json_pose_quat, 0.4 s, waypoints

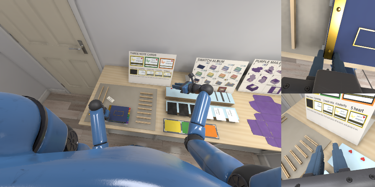R 630 -151 197, 46 67 -58, 78 -62 -10, 22. L 317 332 56, 0 0 -100, 8 -100 0, 23. Base. Head 11 57. Camera 99 14 843, 53 11 -84, 20 -98 0
{"right": {"position": [0.630, -0.151, 0.197], "rotation": [0.237, -0.809, -0.366, -0.393], "gripper": 0.022}, "left": {"position": [0.317, 0.332, 0.056], "rotation": [0.001, -0.999, -0.040, -0.001], "gripper": 0.023}, "base": [0.000, 0.000, 0.000], "head": [0.199, 0.999]}

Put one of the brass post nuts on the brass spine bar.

{"left": {"position": [0.325, 0.347, 0.068], "rotation": [0.001, -0.997, -0.082, -0.001], "gripper": 0.030}, "head": [0.198, 0.999]}
